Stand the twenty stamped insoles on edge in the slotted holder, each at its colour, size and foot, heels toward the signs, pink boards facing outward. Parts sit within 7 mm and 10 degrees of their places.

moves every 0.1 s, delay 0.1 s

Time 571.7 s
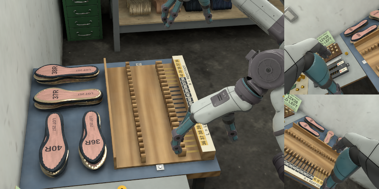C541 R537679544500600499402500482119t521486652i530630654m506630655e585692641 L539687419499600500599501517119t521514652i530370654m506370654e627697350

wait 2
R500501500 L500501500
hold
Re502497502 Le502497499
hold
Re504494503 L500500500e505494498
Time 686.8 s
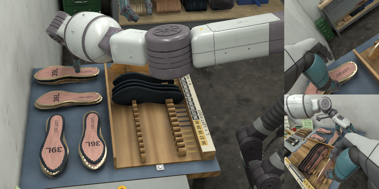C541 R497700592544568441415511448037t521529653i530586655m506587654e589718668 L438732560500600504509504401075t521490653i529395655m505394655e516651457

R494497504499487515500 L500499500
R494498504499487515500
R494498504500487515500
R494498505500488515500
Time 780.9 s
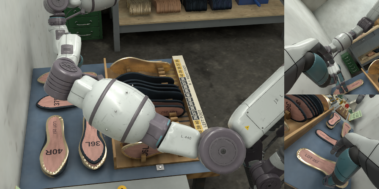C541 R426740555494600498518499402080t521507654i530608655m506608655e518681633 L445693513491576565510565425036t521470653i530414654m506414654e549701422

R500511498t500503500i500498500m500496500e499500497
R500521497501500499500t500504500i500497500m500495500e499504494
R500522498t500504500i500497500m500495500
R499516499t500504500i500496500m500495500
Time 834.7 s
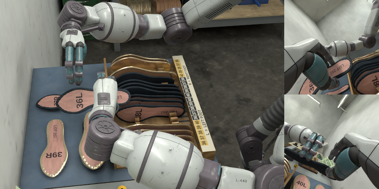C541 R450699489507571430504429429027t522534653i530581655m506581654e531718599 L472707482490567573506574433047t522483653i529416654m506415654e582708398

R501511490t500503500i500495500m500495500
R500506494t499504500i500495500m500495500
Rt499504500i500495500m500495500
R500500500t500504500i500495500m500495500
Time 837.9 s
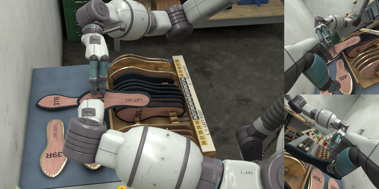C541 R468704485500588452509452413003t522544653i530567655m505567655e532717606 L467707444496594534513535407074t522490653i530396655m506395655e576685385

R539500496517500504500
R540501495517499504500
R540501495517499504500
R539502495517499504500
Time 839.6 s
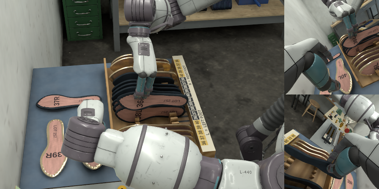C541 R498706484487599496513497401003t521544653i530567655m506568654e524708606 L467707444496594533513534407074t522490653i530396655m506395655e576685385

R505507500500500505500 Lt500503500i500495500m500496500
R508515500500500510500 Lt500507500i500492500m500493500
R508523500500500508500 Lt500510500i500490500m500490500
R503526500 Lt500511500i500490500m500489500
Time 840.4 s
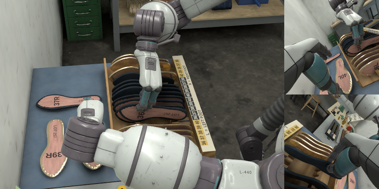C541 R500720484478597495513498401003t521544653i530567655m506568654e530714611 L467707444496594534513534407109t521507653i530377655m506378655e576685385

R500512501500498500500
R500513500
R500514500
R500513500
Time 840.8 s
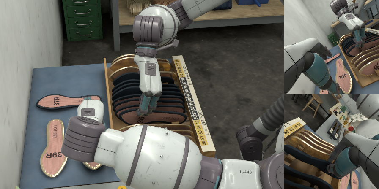C541 R500724484478597494515498401003t521544653i530567655m506568654e532715612 L467707444496594533513534407110t521507653i530377655m506377655e576685385

R500508501
hold
R500500500
hold
Rt501512496i499492497m500495498 Lt500498500m500501500
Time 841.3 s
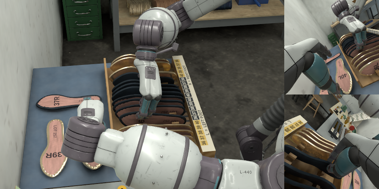C541 R500727484478597495515498401003t521544653i530567655m506568654e533717613 L467707444496594533513534407110t521507653i530377655m506377655e576685385

Rt500504499i500497499m500498499 Lt500495500i500503500m500504500
Rt500499500i500501500m500501500 Lt500492500i500507500m500508500
L500500500500499501500t500490500i500509500m500510500
Ri500501500m500501500 Lt500490500i500509499m500511500
Rt500499500i500501500m500501500 L500500500500500500500t500490500i500509500m500511500
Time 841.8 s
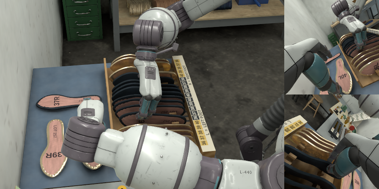C541 R500727484478597495515498401006t521543653i530569655m506569655e533717613 L467707444495594533513534407094t522499654i530384655m506385655e577685385

Rt500497500i500503500m500503500 Lt500489500i500509500m500511500
R500500500t500493500i500508500m500508500 Lt500490500i500509500m500511500
R500497500t500491500i500511500m500511500 Lt500491500i500510500m500511500
R500485500t500490500i500512500m500512500 Lt500491500i500510500m500511500
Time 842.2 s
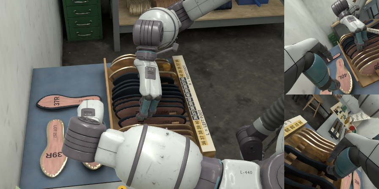C541 R500727484478597495515498401013t521539653i530572655m506573655e533717613 L467707444495594533513534407068t522486654i530396655m506399655e577685385

R499471501t500490500i500511500m500511500 Lt500491500i500510500m500511500
R490464505t500489500i500511500m500511500 Lt500491500i500510500m500506500
R479467511500499499500t500489500i500511500m500511500 Lt500497500m500504500
R466483519501499497500t500488500i500511500m500511500 Lt500497500i500505500
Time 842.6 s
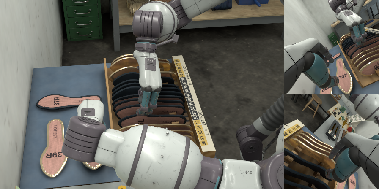C541 R499717485478597494515498401040t521527653i530587655m506588655e529713611 L467707444495594533513534407044t522475654i530409655m506412655e577685385

R457499525501500496500t500488500i500511500m500511500 Lt500499499i500503499m500502499
R452508528501500496500t501488500i500511500m500510500 Lt500492499i500506499m500503499
R452509528500500497500t501489500i500511500m500510500 L499499503t500498500i500501500m500499500
R452509527501500497500t500493500m500507500 L493495517502500500500t500497500i500502500m500501500e492500506
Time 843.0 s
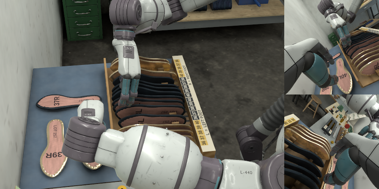C541 R483714493482598495516498401069t521512653i530602655m506602655e526707615 L467708444495594533513534407036t522471653i530415654m506415654e577685385

R452509527501500497500t500498500 L487491533505500500500t500501500i500497500m500498500e484504513
R451508527501500497500m500502500 L483489543507500500500i500498500m500499500e480506518
R452510528501500497500 L482490544506500501500
R452508528501500497500 L482489543506500501500
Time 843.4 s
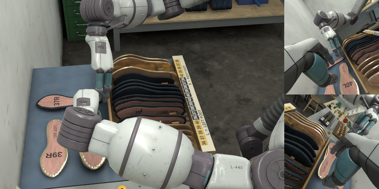C541 R463718504488599496516498401082t521506653i530609655m506609655e523702617 L462704455495592539513539409035t522469653i530414654m506414654e571686390

R453509527501500497500 L483489542507500501500
R454511526501500498500 L484489542507500501500
R456513525501500498500 L483489543507499502500e481506521
R467522520 L483489543506499502500
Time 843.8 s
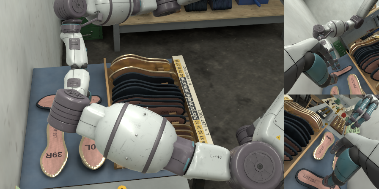C541 R443722515493600497517498401082t521506653i530609655m506609655e519697613 L455699473494588547512547413035t522470653i530414655m506414654e562690399

R478531513501500499500 L484490540506500501500
R490538506 L490493525504500501500
R497536501 L497497509
R501523499
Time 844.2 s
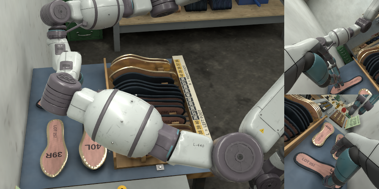C541 R432734521495600497517498402082t521506653i530609655m506609655e517696609 L448695489493584553511554417036t522470653i530414655m506414654e554691407

R501507498 L501500499
hold
L500501501
R500501501
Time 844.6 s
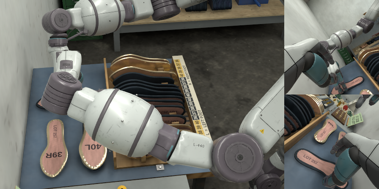C541 R433739520495600498517499401082t521507653i530609655m506609655e519698608 L448695489492584554511554417036t522470653i530414655m506414654e554692407

hold
R500500500
R500500501
hold
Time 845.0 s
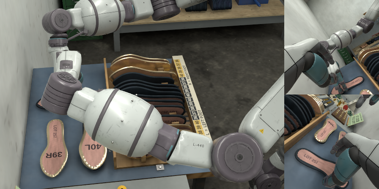C541 R433740520495600498517499401082t521507653i530609655m506609655e519698609 L448695489492584554511554417036t522470653i530414655m506414654e554692407

hold
hold
hold
R500512499t500503500i500498500m500496500
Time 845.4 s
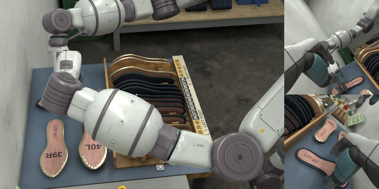C541 R433740521495600498517499401082t521507653i530609655m506609655e519698609 L448695489492584554511554417036t522470653i530414655m506414654e555692407

R499522498t500505500i500497500m500495500
R499524498m500495500
R499514499t500504500i500497500m500495500
R500507499500500500500t500504500i500496500m500495500
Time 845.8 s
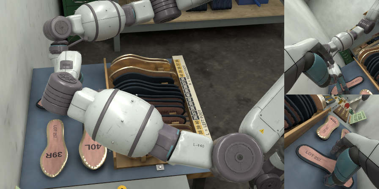C541 R432747520495600498517499401074t522511653i530606655m506604655e520701607 L448695489492584554511554417036t522470653i530414655m506414654e555692407

Rt500504500m500495500
R500502500t500504500i500496500m500495500
Rt500504500i500496500m500494500
Rt500499500m500499500
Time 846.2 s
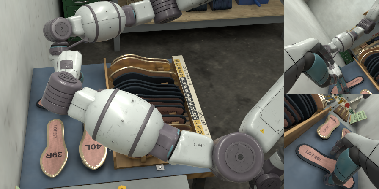C541 R432748520495600498517499401068t521513653i530604655m506598655e520701606 L448695489492584554511554417036t522470653i530414655m506414654e555692407

Ri500496500
Ri500496500
Ri500496500
Ri500495500
hold
Ri500495500
Ri500495500
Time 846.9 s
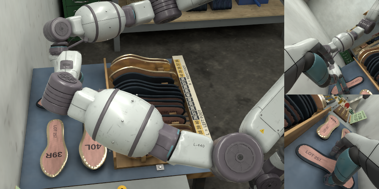C541 R432748520495600498517499401066t521512653i530598655m506598655e520701606 L448695489492584554511554417036t522470653i530414655m506414654e555692407

Ri500495500
Rt500501500i500494500
Ri500494500
R500501501i500494499
R501493501499500500500i500493499e499496506
R501482502496500500500t500502500i500498500m500499500
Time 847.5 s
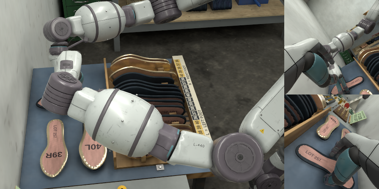C541 R432748520495600497517498401063t521512653i530593655m506598655e520701607 L448695489492584554511554417036t522470653i530414655m506414654e555692407

R503471504490500499500t501511499i500495499m500496499
R506467506485500498500t501520498i500490498m500494498
R507466506483500498500t501524497i500486497m500493498
R507465506483500498500t501522498
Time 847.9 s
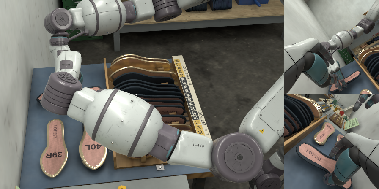C541 R434738521497599485517486402060t522514653i530592655m506597654e521701612 L448695489492584554511554417036t522470653i530414655m506414654e554692407

R509467506483500498500t501523497i499484497m500492498
R513469507482500497500 L499500499501501499500
R518472508482500497500 L495498499506504496500
R521473509482500498500 L489495502510507492500
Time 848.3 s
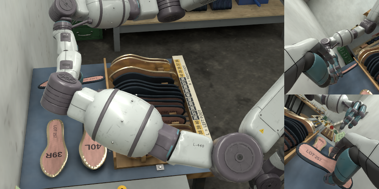C541 R438724522500592462516462409059t521514653i530592655m505596654e526706617 L448695489493584554511555417036t522470653i530414655m506414654e554692407

R524475509482499498500 L484495519512508490500
R527477509482499497500e525522514 L482495538511508491500e468496544
R528477510482500497500 L484497552510507492500e469496547
R526478510483500498500 L486496551508506493500e473495545
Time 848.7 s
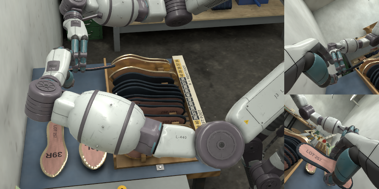C541 R447712525503580441514441421059t521514653i530592654m505596654e535714623 L443693496508574567510566426036t522470653i530414655m506414654e544691420

R518485506488499499500 L493497533
L497500512501501499500
hold
R500501497500500499500
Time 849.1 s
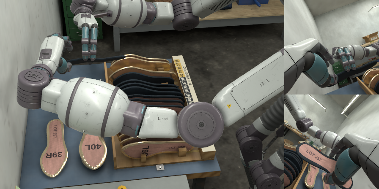C541 R455706528504570428513428431059t521514653i529592654m505596654e542720626 L439691511517568571510571430036t522470653i530414655m506414654e536690433

R500501500
hold
hold
L500500500
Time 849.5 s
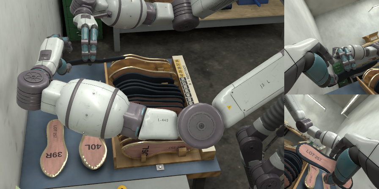C541 R455706528505569428513428431059t521514653i529592654m505596654e542720626 L439692510517568571510571430036t522470653i530414655m506414654e536690433

L501505503500498499500t500497500i500503500m500503500
L503513510500495497500t500496500i500505500m500505500
L505518515500494496500i500505500
L504515514t500497500i500505500m500505500
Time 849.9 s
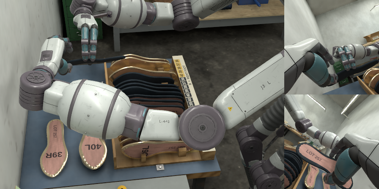C541 R455706527505569428513428431059t521514653i529592654m505596654e542720626 L440695513515568572515570431029t522467653i530418655m506417654e539695432

L503511512500498499500t500497500i500505500m500505500
L502510510i500505500m500505500
L502508507t500497500i500505500m500505500
Lt499497500i500505500m500505500
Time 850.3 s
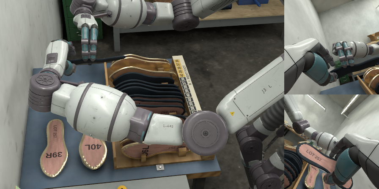C541 R455706528505569428513428431059t521514653i529592654m505596654e542720626 L441699517515568572518570431021t522464653i530423655m506423654e540697433

Lt499496500i500505500m500505500
Lt500496500i500505500m500505500
L500500500t500496500i500506500m500505500
Lt500496500i500506500m500505500
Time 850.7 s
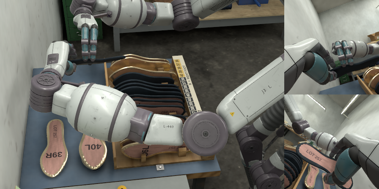C541 R455706528505569428513428431059t521514653i529592654m505596654e542720626 L441700518515567572518570431011t521460653i530429655m506429654e540698433

Lt500496500i500505500m500505500
Lt500498500i500503499m500501500
L500501500t501492497i500506497m500501498
L500501500500499500500t502485495i500509495m500503497
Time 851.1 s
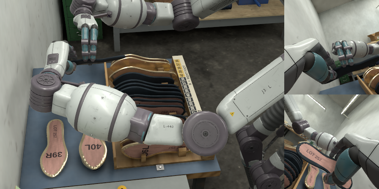C541 R455706528505570428513428431059t521514653i529592654m505596654e542720626 L441700518515567572518570431005t521458654i530433655m506433655e540698433

Lt502484495i500511496m500504498
Lm501505498
Li499512496
hold
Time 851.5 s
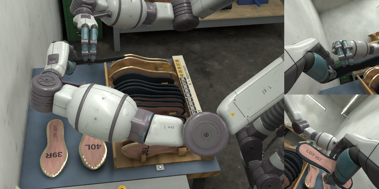C541 R455706528505570428513428431059t521514653i529592654m505596654e542720626 L441700518514567573518570431003t522456653i531433655m506433654e541698433

Rt501512499i500492499m500496500 Lt501485495
R500500500t501500500i500499500m500499500
Rt500499500i500501500m500501500
hold
R500494506t500501500i500501500m500501500
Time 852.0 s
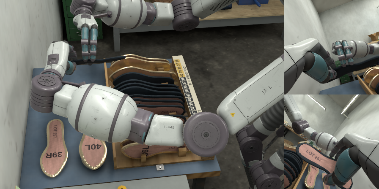C541 R455706527505569428513428431063t521512653i530593655m505597654e542720625 L441700518514567573518570431003t522456653i530434655m506433654e541698433

R499484516t500499500i500501500m500501500
R498478528502500500500t500496500i500505500m500505500
R498480537506499499500t500493500i500512500m500508500
R497489541511500499500t500494500i500513500m500509500 L508500504497500500500
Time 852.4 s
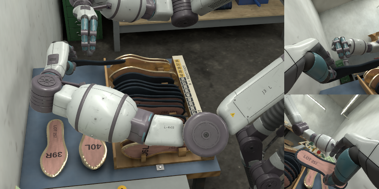C541 R454700535505571430513430430068t521510653i530597655m505601654e541718629 L441700518514567573518570431003t521456653i530434655m506433654e541698433

R496502538515500500500t500498500m501506500 L522501509490501501500e508497480
R497512534517500500500t500501500 L534501513484501501500
R497513533518500500500 L538500514483501501500
R497514533518500500500 L538501514483501500500
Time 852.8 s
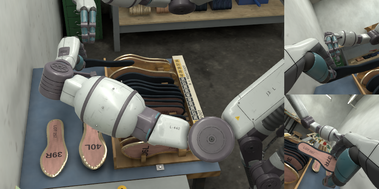C541 R452702552505584446513446417081t521507653i530608655m506608654e539709639 L450701522514578561517559421003t521456653i530434655m506433654e544697427

R496515533518500500500e496477520 L538501515483501500500e504484478
R497513526514500499500 L537501515483501501500
R498505514 L537501515483501501500
R500501503502500500500 L537501515483501500500
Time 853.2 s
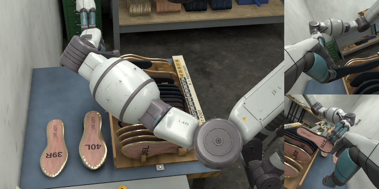C541 R450708564505594465513465407080t521507653i530608655m506608654e538700647 L466703528514591540516538409003t521456653i530434655m506433654e546691417

L537501515483501500500
L537502515482501500500e491478497
L537502515482501501500e488477500
L529501512487501501500e490482502
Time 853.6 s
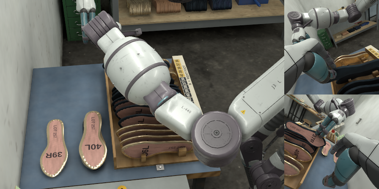C541 R450707564504594466513466407080t521507653i530608655m506608654e538700647 L481704533514598515516513402003t521456653i530434655m506433654e544684414

L515501506494501500500e495492502
Le498498502
L499500499500500499500
hold
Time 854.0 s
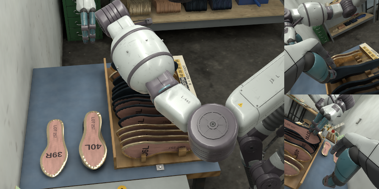C541 R450707564504594466513465407080t521507653i530608655m506608654e538700647 L487705535514599506515504401003t521456653i530434655m506433654e541679415

hold
Rt500498500i500503500m500503500 L504500502500499504500
L507502502499497507500t503485495m500505498
L509503502499496509500
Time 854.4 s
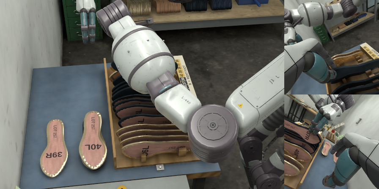C541 R450707565504594466513465407083t521507653i530609655m506609654e538700647 L487705536511599506516505401003t521456653i530434655m506433654e541679415

L508504502500496509500
L505514501500498506500
L501524500
L500526500
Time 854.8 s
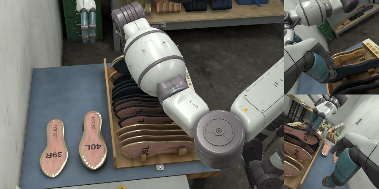C541 R450707564504594466513465407085t521506653i530611655m506611654e538700647 L490709536501600505520505402003t522456653i530434655m506433654e545681411

L500520500
R500500500 L500514500500501500500
L500512500500502500500
L500513500
